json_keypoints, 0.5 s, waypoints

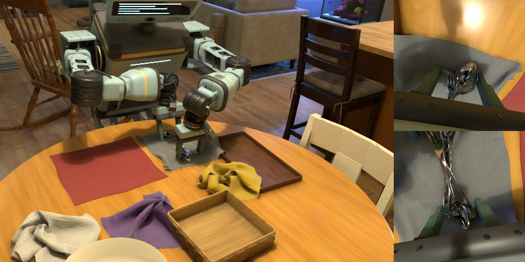R 390 -18 16, 18 0 -98, 0 -100 0, 62. L 536 -18 18, -17 0 -99, -1 -100 1, 71. Base. Camera 1532 -611 717, -75 47 -47, 51 86 5
{"right": {"points": [368.2, -18.4, 134.4, 390.2, 22.8, 16.5, 389.9, -59.4, 16.4]}, "left": {"points": [556.5, -17.4, 135.9, 535.7, -63.6, 17.9, 536.5, 27.6, 17.4]}, "base": [0.0, 0.0, 0.000]}

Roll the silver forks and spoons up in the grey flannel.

{"right": {"points": [370.3, -14.2, 134.8, 390.5, 22.7, 16.6, 390.3, -50.4, 16.3]}, "left": {"points": [556.9, -16.0, 136.0, 536.7, -58.9, 17.8, 537.5, 26.4, 17.5]}, "base": [0.0, 0.2, 0.000]}
